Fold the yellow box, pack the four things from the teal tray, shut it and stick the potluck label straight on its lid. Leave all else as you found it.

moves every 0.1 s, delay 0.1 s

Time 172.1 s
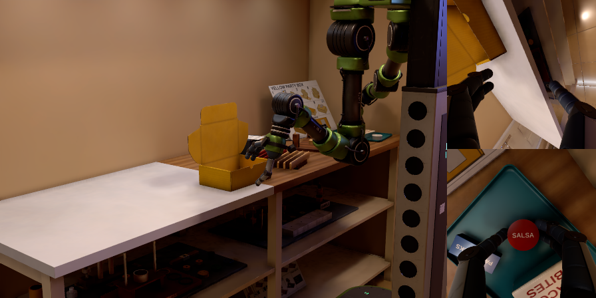C512 R660629989491594533596499529045t500471646i512530647m488536646e676555893 L522606695450576541519556419093t500556645i512445647m488446646e606598730

Rt500511497i500491498m500492500
Rt500511497i500490498m500491500
R499504497
Rt500508498i500488498m500491500
Ri500487497
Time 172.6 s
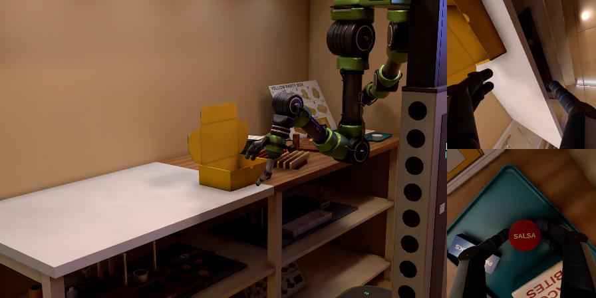C512 R660629989491594533596499529041t500475644i512531647m488535646e676555893 L522606695450576541519556419093t500556645i512445647m488446646e606598730

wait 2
R498494497 Lt500498501m500502501
R498482497 Lt500493501i500503500m500506501
R499462498 Lt500495500m500505500
R500444498 Li500504500m500505500
R499433496 Lt500497500i500504500m500504500
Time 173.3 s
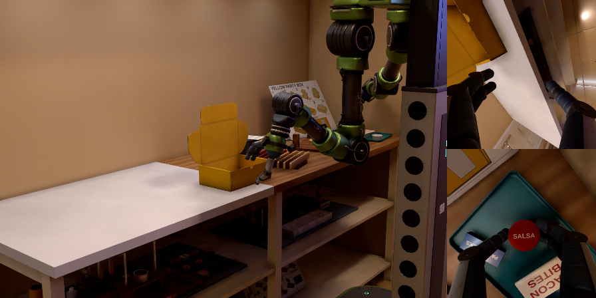C512 R659622989490594533596500530040t500474645i512530646m488532646e676558891 L522605696450577540519555419084t500551646i512448647m488451647e606598730

R495433491500499500500 Lt500496500m500505500
R484448478501498501500 Lt500495500i500504500
R472467462501497501500 Lt500496500i500504500m500505500
R463485449502496502500 Lt500496500m500504500
R458493444502495502500 Lt500495500i500508500m500505500
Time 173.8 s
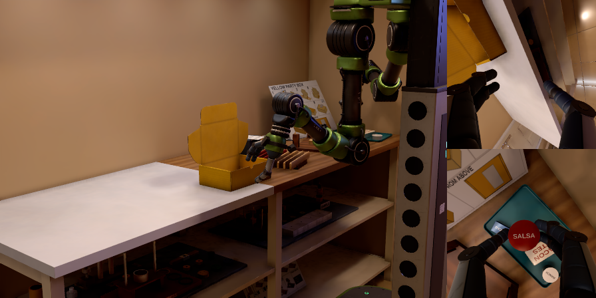C512 R653600981489593534595500532040t500474645i512530646m488532646e675565885 L522605696450577541519556419074t500546646i512453647m488456647e606598730

R457498442502495502500 Li500504500m500504500
R457500442502495502500 Lt500495500i500507500m500505500
R457501442502496502500 Lt500495500m500505500
R456500442502495502500 Lt500495500i500505500m500505500
R456500442502495502500 Lt500495500i500505500m500505500
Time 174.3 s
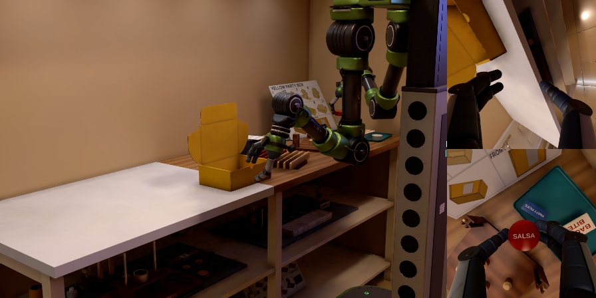C512 R635599957484592536593501538040t500474645i512530646m488532646e668582867 L522606696450577541519556419060t500539646i512460647m488463647e606598730

R457500442502495503500 Lt500495500i500505500m500505500
R457500442502496503500 Lt500495500i500505500m500505500
R458500443502495503500 Lt500495500i500506500m500505500
R458500443502495502500 Lt500495500i500506500m500505500
R458500443502495502500 Li500506500
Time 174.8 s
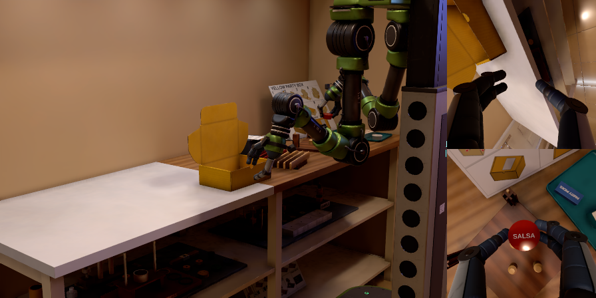C512 R617599933479590538590503544040t500474645i512529646m488532646e663591848 L522606695450577541519556419046t500532646i512467647m488470647e606598730

R458500443502495502500 Lt500495499i500504499m500504499
R459499442502495502500 Lt500499500m500501500
R460500442501495502500
R461500441501495502500
R462501441501495502500
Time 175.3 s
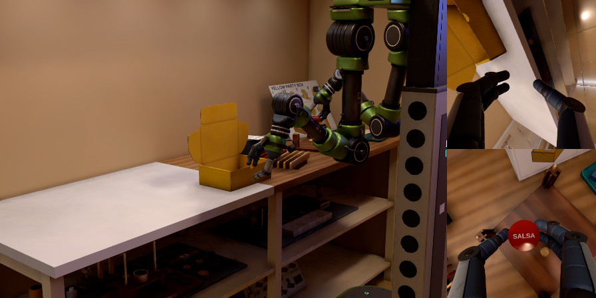C512 R599599909474588539587503550040t500474645i512529646m488532646e662596832 L522606695450577541519556419039t500528646i512472646m488473647e606598730

R463501440501495501500
R464501439501495501500
R465501439501495501500
R467501438500494501500
R468501438500494500500
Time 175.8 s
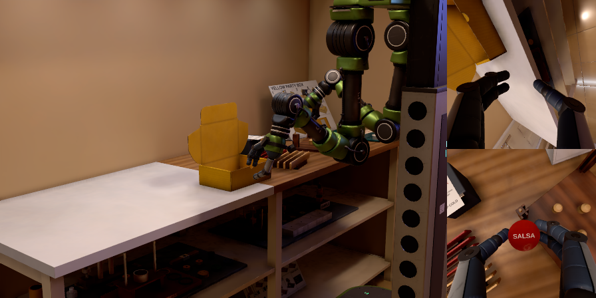C512 R583600883471587539583503556040t500474645i512529646m488532646e665598820 L522606695450577541519556419039t500529646i512472646m488472647e606598730

R469501437500494500500
R470502437500494500500
R471502436499494500500
R472502435499494500500
R473502435499494499500
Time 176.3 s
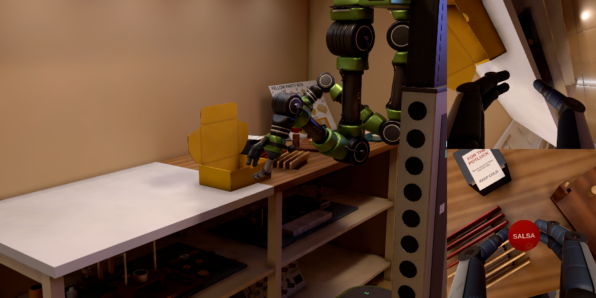C512 R570601856468587537578502563040t500474645i512529646m488532646e667598816 L522606695450577541519556419039t500529646i512472646m488472647e606598730

R473502435499494499500
R474502435499494499500
R474503435499494499500
R475502435499494499500
R474502435498494498500
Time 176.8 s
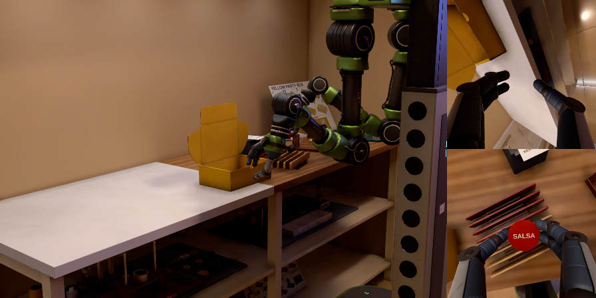C512 R558602828467588534573501569040t500474645i512529646m488532646e663598814 L522606695450577541520556419039t500529646i512472646m488472647e606598730

R473502435498494498500
R470502436498494499500
R466502439499495499500
R462501442499496500500
R457501446499497500500
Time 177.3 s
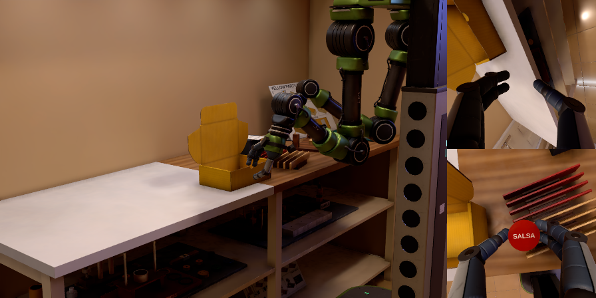C512 R545604801467590530567500574040t500474645i512529646m488532646e651596810 L522606695450577541520556419039t500529646i512472646m488472647e606598730

R453501449
R449500453
R447500455
R446500457
R446500457
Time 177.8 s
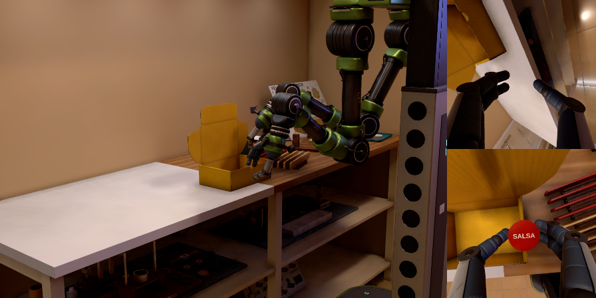C512 R524604780467590529566499575040t500474645i512529646m488532646e632589801 L522606695450577541520556419039t500529646i512472646m488472647e606598730

R445499458
R447499458
R453499464
R464499471
R478499484t500508499m500494498
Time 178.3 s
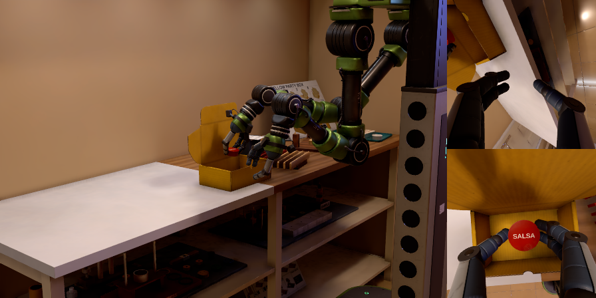C512 R502605762467590529566499575040t500474645i512529646m488532646e612573790 L522606695450577541520556419039t500529646i512472646m488472647e606598731

R490499493
hold
Ri500490498
R501499501500499500500
hold
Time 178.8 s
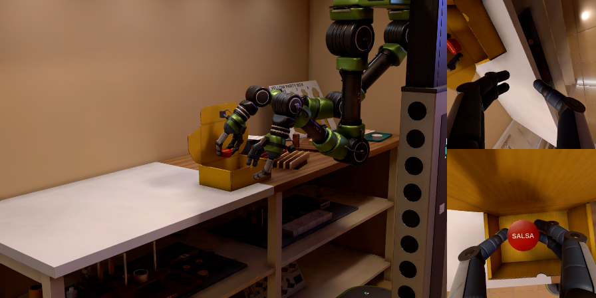C512 R497605759467590529566500576040t500473646i512528646m488531645e607568788 L522606695450576541519556419039t500529646i512472646m488472647e606598731

hold
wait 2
L502499501
R503499501 L503498502
hold
hold
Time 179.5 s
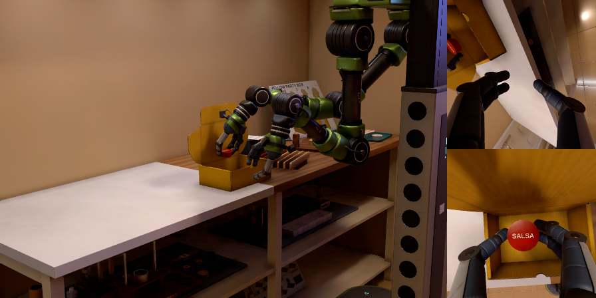C512 R497605759467590529565500576040t500473646i512528646m488531645e607568788 L522606696450576541519556419039t500529646i512472646m488472647e606598731

hold
R501500501
R501507501499500499500
R500515501498500498500
R499526501497500497500
R498534502497500497500
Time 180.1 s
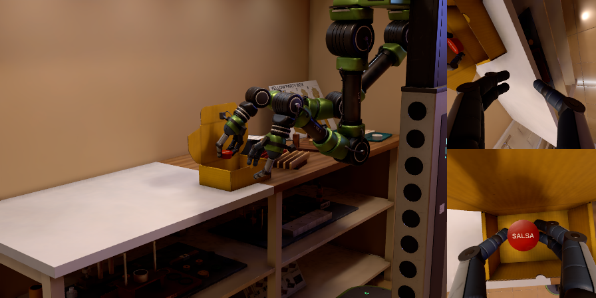C512 R498607759468591528565500576040t500473646i512528646m488531645e607568788 L522606696450576541519556419039t500529646i512472646m488472647e606598731

R498540502496500496500
R498540502496500496500
R499534501496500497500
R501528501498500498500
R501519501
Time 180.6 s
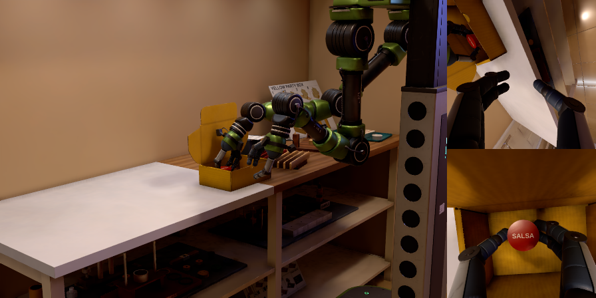C512 R496623760473594523565500576040t500473646i512528646m488531645e604565789 L522606696450576541519556419039t500529646i512472646m488472647e606598731

R502512501t500508498i500493499m500497500
R501506500t500503500i500498500m500499500
Rt500499500i500501500m500501500
Rt500498500i500502500m500502500
Rt500497500i500503500m500503500 L501499501
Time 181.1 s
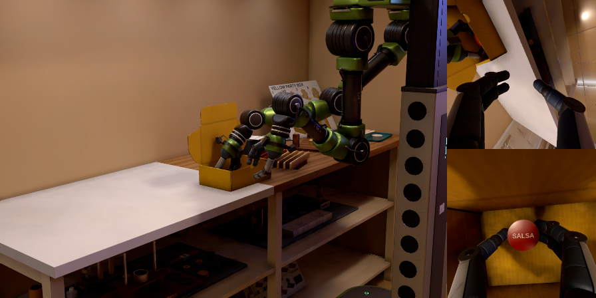C512 R496629760474594523565500576042t500472646i512530647m488532646e603564789 L522606696450576541519556419039t500529646i512472646m488472647e606598731

Rt500496500i500504500m500504500
Rt500493500i500504500m500507501
Rm500508501
Rt500497500m500508501
hold
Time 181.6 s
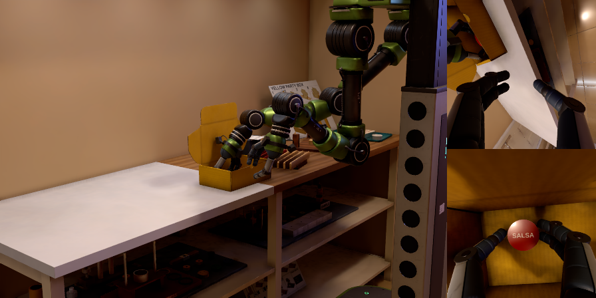C512 R496629760474594523565500576053t500465646i512534647m488536646e603564789 L522605696450576541519556419039t500529646i512472646m488472647e606598731

Rm500506501
R502500501
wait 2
Rm500503501
hold
Rm500502501
Rt500497500i500503500m500505501
Rm500506500
R502494500500500501500
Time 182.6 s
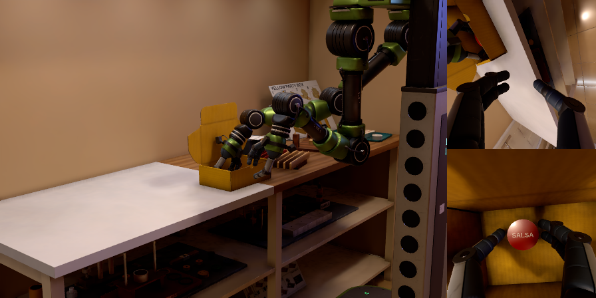C512 R496629760474594523565499576058t500463646i512536647m488540647e603564789 L522605696450576541519556419039t500529646i512472646m488472647e606598731

R504482498501500502500
R506463496503500504500m500501500
R509446493504500506500m500495500
R518443500505500506500m500492500
R531452514504500505500
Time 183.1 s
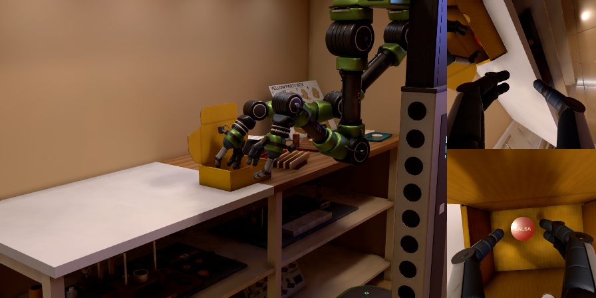C512 R498616759470592525565500576062t500462646i512537647m488543647e606568789 L522605696450576541519556419039t500529646i512472646m488472647e606598731

R543468531m500496500
R551482542
R554490547501501500500
R555495548
R555495549t500499500i500501500m500501500
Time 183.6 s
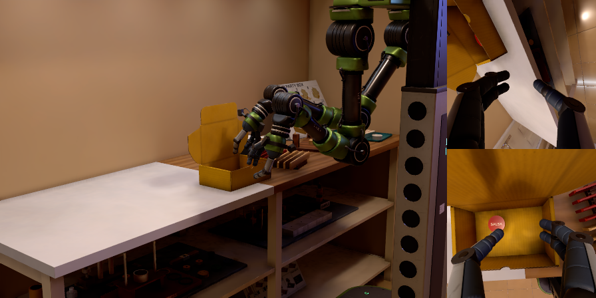C512 R516605772466590528565501576059t500461646i512537647m488538647e622582796 L522605696450576541519556419039t500529646i512472646m488472647e606598731

R554496550
R553496551500501499500i500502500
R551496553500503499500t500499500
R547496555500505500500t500499500m500501500
R543497558499506500500
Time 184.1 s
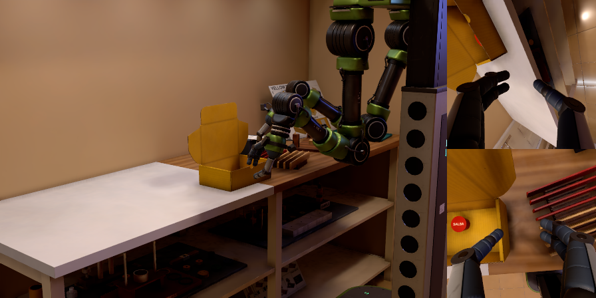C512 R538603794467590528566501575061t500461646i512539647m488539647e641593806 L522605696450576541519556419039t500529646i512472646m488472647e606598731

R539497561499508500500t500498500i500501500m500502500
R535497564498510500500
R532497565498511500500i500502500
R530497566498512500500
R530497566498512500500t500499500i500502500m500501500
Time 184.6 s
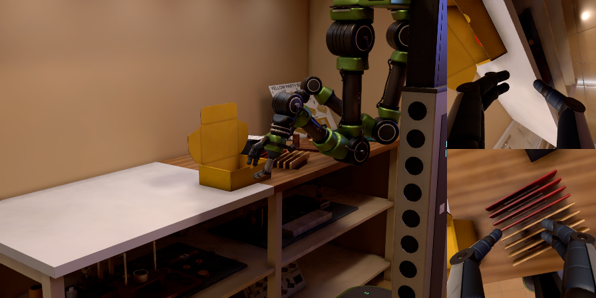C512 R553602820470591529575504566064t500459646i512540647m488540647e656597813 L522605696450576541519556419039t500529646i512472646m488472647e606598731

R530497566498512501500
R530497565498512501500t500498500m500502500
R531497565498512501500i500501500
R532497564498512500500i500502500
R534497564498512500500
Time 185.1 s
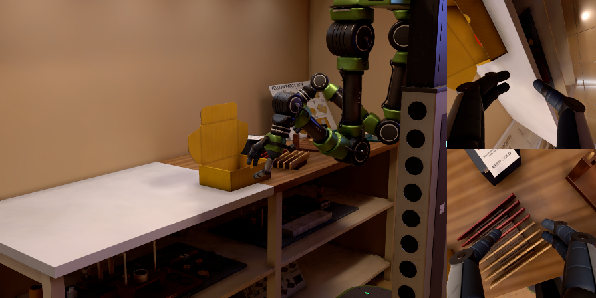C512 R565601848474592531585507552067t500457646i512541647m488542647e663598816 L522605696450576541519556419039t500529646i512472646m488472647e606598731

R535497562498512500500t500499500m500501500
R538497561498511500500
R541497559498511500500t500499500i500501500m500501500
R543498558497511500500
R546498556497512499500t500499500m500501500
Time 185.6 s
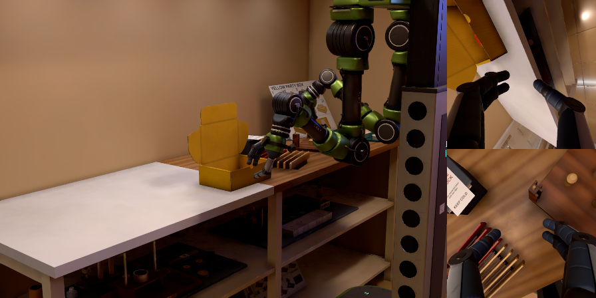C512 R580600875478593531592509537069t500456646i512543647m488542647e664598819 L522605696450576541519556419039t500529646i512472646m488472647e606598731

R548499554497512499500
R550498551497511499500
R552499548497510499500
R555499546496510499500
R557500544496510498500
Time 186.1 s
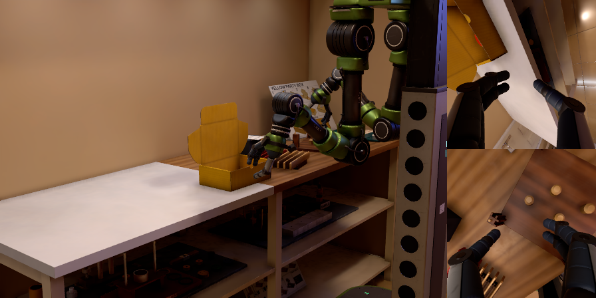C512 R601599897484594528597511521070t500456646i512543647m488543647e664598824 L523605696450576541519556419039t500529646i512472646m488472647e606598731

R559499542496510498500
R560499540496510498500
R561499539496510498500
R561500538496510498500
R561500538496510498500
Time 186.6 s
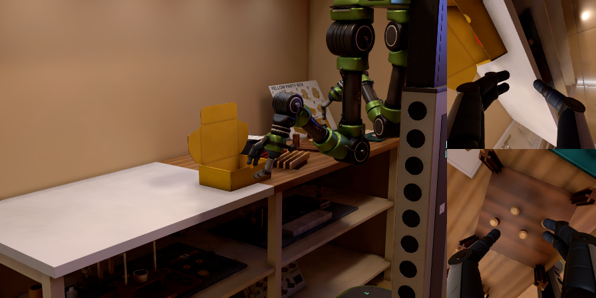C512 R626599915489596524599510506070t500456646i512543647m488543647e666596833 L523605696450576541519556419039t500529646i512472646m488472647e606598731

R561500537496509498500
R561500537496509498500
R561500538496509498500
R561500538496509498500
R562499538496510498500
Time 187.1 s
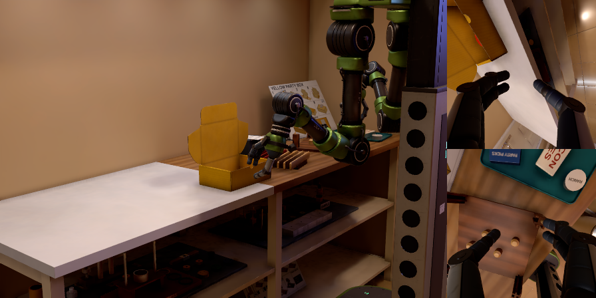C512 R652600932494598519599508492070t500456646i512543647m488543647e671593845 L523605696450576541519556419039t500529646i512472646m488472647e606598731

R562499537496510498500
R561499537496510498500
R557507535495509497500
R551520531494508495500
R537532523494505494500
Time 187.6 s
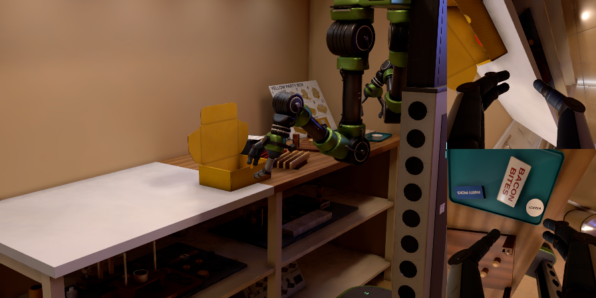C512 R677601948499599512598504478070t500456646i512543647m488543647e680586860 L523605696450576541519556419039t500529646i512472646m488472647e606598731

R521537513495503493500
R507532504497501494500
hold
R499507498
hold
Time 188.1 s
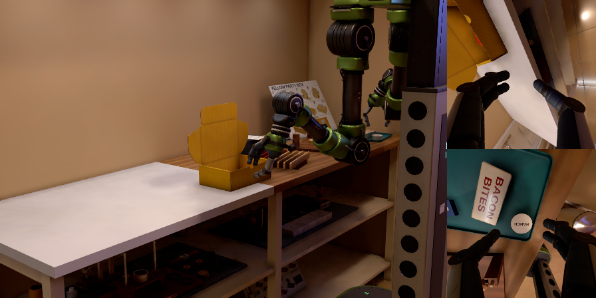C512 R684614953507600505597495475070t500456646i512543647m488543647e682583864 L523605696450577541519556419039t500529646i512472646m488472647e606598731

R500500499500500500500
R500499499
R500500499t500501500i500499500m500499500
R501503498
R501509498t500503500i500497500m500497500
R502516497
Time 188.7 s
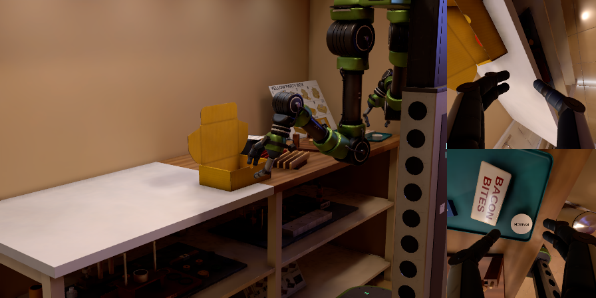C512 R684614953507600505597495475070t500456646i512543647m488543647e682583864 L523605696450577541519556419039t500529646i512472646m488472647e606598731

R502521497t500503500i500497500m500497500
R502524497t500503500
R501524498t500507499i500495500m500495499
R501521499t500502500i500498500m500498500
R501516499t500506499i500495499m500495499
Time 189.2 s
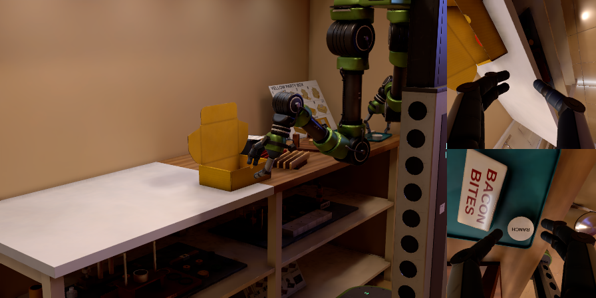C512 R685623952507600505597495475061t500461646i512539647m488539647e682584862 L523605696450576541519556419039t500529646i512472646m488472647e606598731

R501510499t500498500i500501500m500501500
Ri500501500m500501500
hold
R500499498t500505500i500496500m500496500
Rt500505500i500495500m500495500
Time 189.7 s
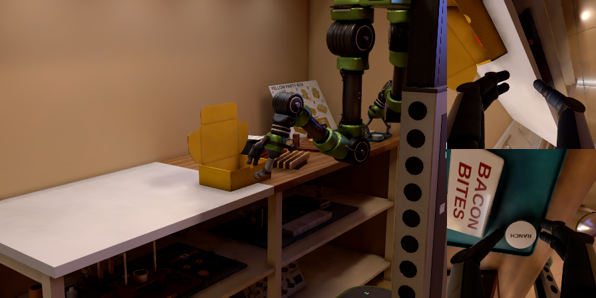C512 R685628952507600505597495475059t500461645i512538646m488538646e681585861 L523605696450576541519556419039t500529646i512472646m488472647e606598731

Rt500505500
Rt500505500i500495500m500495500
Rt500505500i500495500m500500501
Rt500505500i500495500m500501500
Rt500505500i500495500
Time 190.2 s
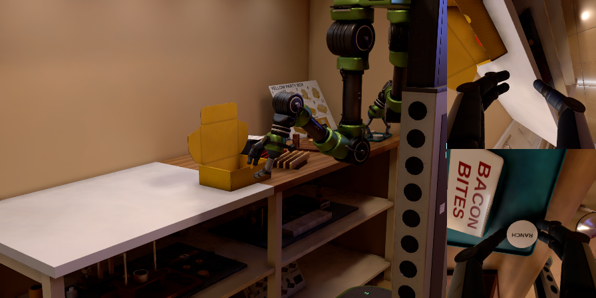C512 R685628952507600505597495475047t500469645i512532646m488534647e681585861 L523605696450576541519556419039t500529646i512472646m488472647e606598731

Rt500501500i500499500m500498500
Rt500505499i500496499m500494499
Rt500509497i500492498m500491498
Rt500510497i500491498m500490498
Rt500510497i500490498
Rm500491499
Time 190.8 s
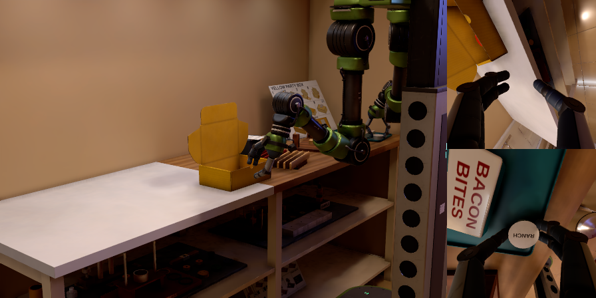C512 R685628952507600505597495475041t500473645i512530646m488533646e681585861 L523605696450576541519556419039t500529646i512472646m488472647e606598731

Rt500509498
hold
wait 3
R499499498
hold
hold
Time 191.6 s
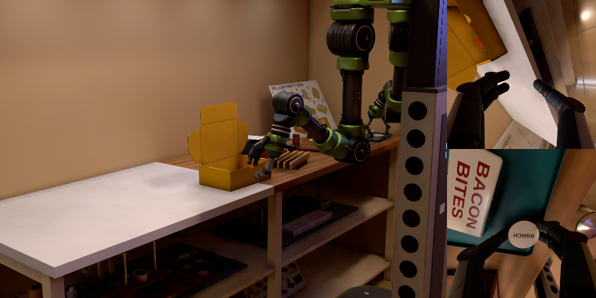C512 R685628952507600505597495475041t500473645i512530646m488533647e681585861 L523605696450576541519556419039t500529646i512472646m488472647e606598731

hold
hold
R500489499
R500477499
R499458500502500502500
R497445500503500504500
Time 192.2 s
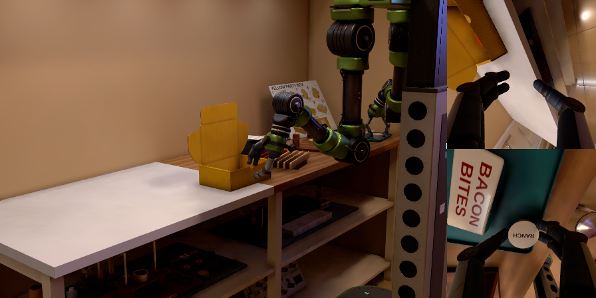C512 R685625952507600506597495475041t500472645i512529646m488532647e681585861 L523605696450576541519556419039t500529646i512472646m488472647e606598731

R494435500505500506500
R488435497506499507500
R472451486506496506500
R456471474504493504500
R445488465503491502500
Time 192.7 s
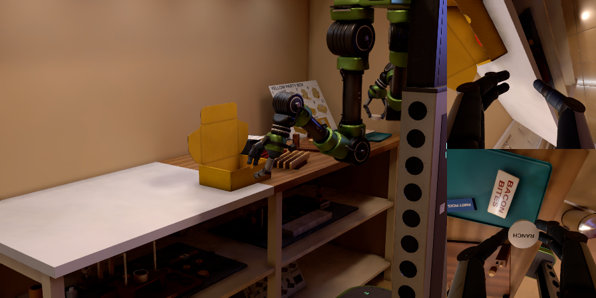C512 R680601951499599513597504476041t500472645i512529646m488532647e682583864 L523605696450576541519556419039t500529646i512472646m488472647e606598731

R441495461502491501500
R440498460502491500500
R440499460502491500500
R441500461502490500500
R441500461502490500500
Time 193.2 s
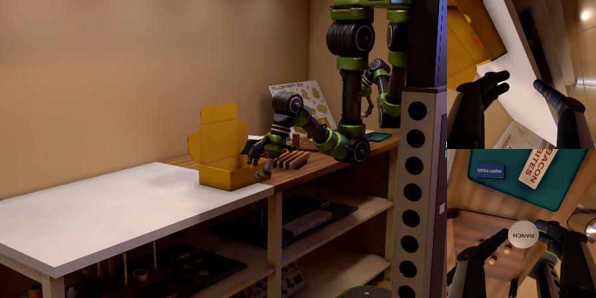C512 R656598936497599516599505489041t500472645i512529646m488532647e673590852 L523605696450577541519556419039t500529646i512472646m488472647e606598731

R441499461501490500500
R440499461501491500500
R440499461501491501500
R441500461502491501500
R442500460502490501500
